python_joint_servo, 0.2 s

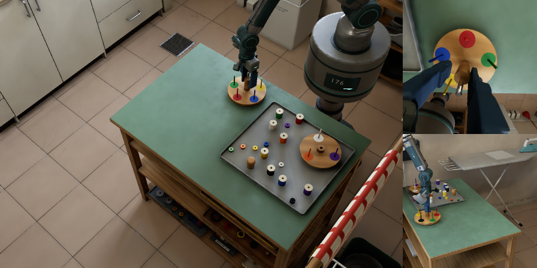R joints 61 38 117 0 26 161, 264 -417 900, -1 1 -100, -66 -75 0, 38. Torso joints 247. Base. Camera 1568 -210 2331, -55 -18 -81, -26 96 -4
arm.servo_j([1.058, 0.659, 2.034, -0.006, 0.457, 2.817])
arm.gripper.move(0.038)
torso.move(0.247)
base.move(0.000, 0.000, 0.000)

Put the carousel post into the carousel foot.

arm.servo_j([1.058, 0.664, 2.021, 0.004, 0.463, 2.492])
